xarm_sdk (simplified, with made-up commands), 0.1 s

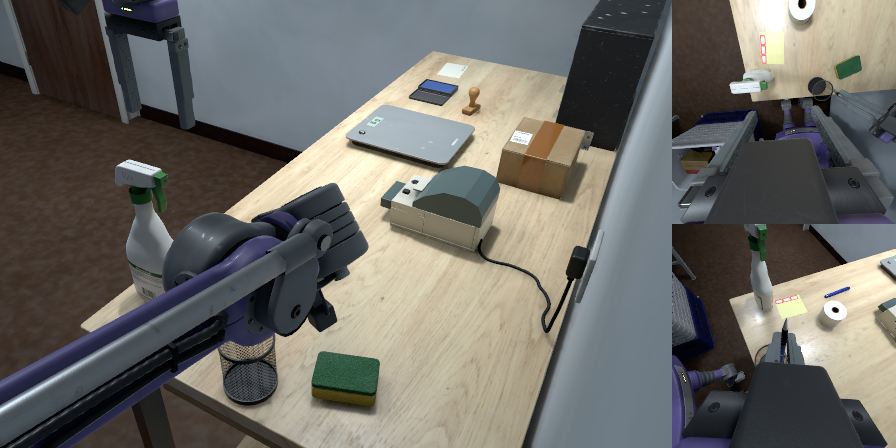R 371 -64 233, 38 64 -67, 87 -50 1, 8. L 403 93 388, 0 0 -100, 0 -100 0, 80. Camera -60 -419 692, 71 39 -59, 49 -87 2
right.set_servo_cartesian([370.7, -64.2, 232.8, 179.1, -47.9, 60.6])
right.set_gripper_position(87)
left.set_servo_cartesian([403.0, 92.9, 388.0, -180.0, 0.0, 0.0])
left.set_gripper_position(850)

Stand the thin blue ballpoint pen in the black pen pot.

right.set_servo_cartesian([360.3, -47.0, 232.4, 179.6, -54.0, 60.3])
right.set_gripper_position(0)
left.set_servo_cartesian([403.3, 92.8, 388.0, -180.0, 0.0, 0.0])
